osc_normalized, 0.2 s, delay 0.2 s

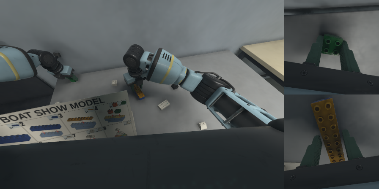R 513 2 54, 0 0 -100, 41 -91 0, 40. L 647 427 15, 24 -3 -97, -12 -99 0, 31. Base. Head -4 58. Camera 188 -5 501, 53 -4 -85, -7 -100 0

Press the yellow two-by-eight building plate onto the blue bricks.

[0.001, -0.002, 0.042, 0.000, 0.000, 0.000, 0.78, 0.000, 0.000, 0.000, 0.000, 0.000, 0.000, 1.00, 0.000, 0.000, 0.000, 0.000, 0.000]
